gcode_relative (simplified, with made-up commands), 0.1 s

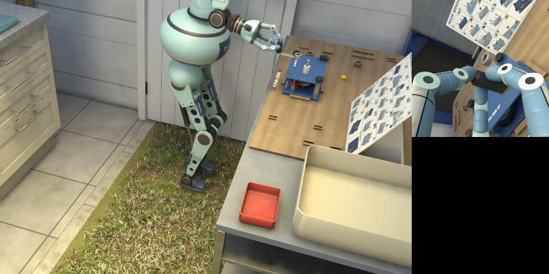R 379 -278 1054, 98 -5 -17, -17 1 -98, 16, tips 0 -15 145, 13 8 146, -15 10 146. Base. Camera 660 -1869 1755, -26 76 -59, 93 37 8

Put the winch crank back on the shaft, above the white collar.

G91 G1 X0.0 Y0.0 Z0.0 A0.0 B0.0 C0.0 S1.3
M100 (base) 2.0 4.6 1.5
